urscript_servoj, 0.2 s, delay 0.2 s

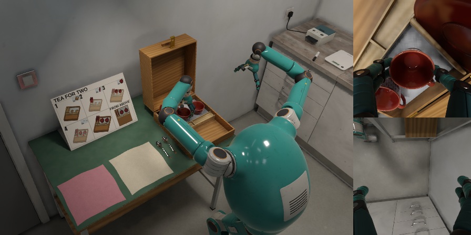R joints 83 91 -29 103 98 -106 36, 485 -380 208, 12 1 -99, 99 0 12, 126, tips 0 -91 135, 12 89 136, -12 90 136. L joints 117 35 -79 70 -85 88 98, 581 12 67, 0 -1 -100, 79 61 0, 73, tips 0 46 145, 12 -43 147, -12 -45 147. Torso joints 385. Base. Camera -502 963 1446, 55 -46 -70, -60 -80 5
servoj([1.4445, 1.5917, -0.5009, 1.7960, 1.7127, -1.8557, 0.6308]) # right
rq_move(0) # right
set_thumb([0.000, -0.091, 0.135]) # right
set_index([0.012, 0.089, 0.136]) # right
set_middle([-0.012, 0.090, 0.136]) # right
servoj([2.0377, 0.6095, -1.3757, 1.2259, -1.4799, 1.5277, 1.7166]) # left
rq_move(108) # left
set_thumb([0.000, 0.046, 0.145]) # left
set_index([0.012, -0.043, 0.147]) # left
set_middle([-0.012, -0.045, 0.147]) # left
set_torso([0.385])
set_base([0.000, 0.000, 0.0000])

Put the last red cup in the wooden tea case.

servoj([1.4447, 1.5908, -0.5015, 1.7948, 1.7122, -1.8561, 0.6301]) # right
set_thumb([0.000, -0.092, 0.134]) # right
set_index([0.012, 0.090, 0.136]) # right
servoj([2.0262, 0.6056, -1.3807, 1.2248, -1.4879, 1.5155, 1.7161]) # left
rq_move(138) # left
set_thumb([0.000, 0.035, 0.145]) # left
set_index([0.012, -0.032, 0.146]) # left
set_middle([-0.012, -0.035, 0.146]) # left
